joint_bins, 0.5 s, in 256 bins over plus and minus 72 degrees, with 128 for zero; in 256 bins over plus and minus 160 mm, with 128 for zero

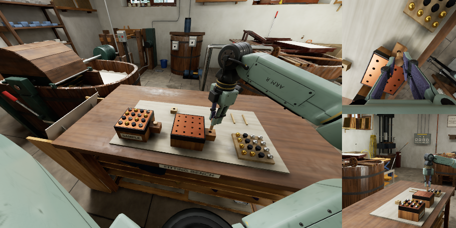R joints 50 111 -68 108 -62 103 105, 638 66 157, 0 0 -100, -65 -76 0, 20. Torso joints 606. Base. Camera 229 43 485, 66 39 -64, 51 -86 0

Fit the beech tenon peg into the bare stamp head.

129 125 124 132 124 124 129 0 128 128 128 128
